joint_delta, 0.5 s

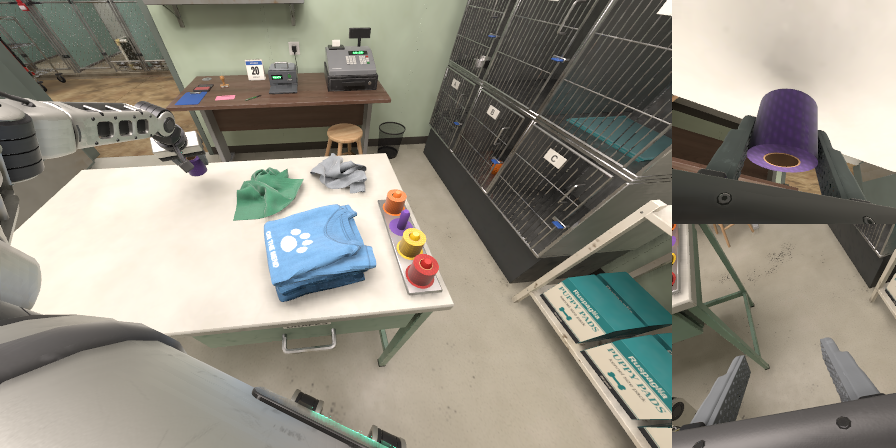R joints 32 136 -92 133 38 21 -145, 232 -430 985, 68 24 -69, 33 -94 0, 67. L joints 91 64 -119 51 91 -41 34, 531 651 925, 39 34 -85, -65 76 0, 53. Torso joints 455. Base. Head 20 49. Camera 113 27 1326, 62 23 -75, 34 -94 0

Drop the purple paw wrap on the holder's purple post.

R499500501500500500500500 L601555484637431446519496 B500500500
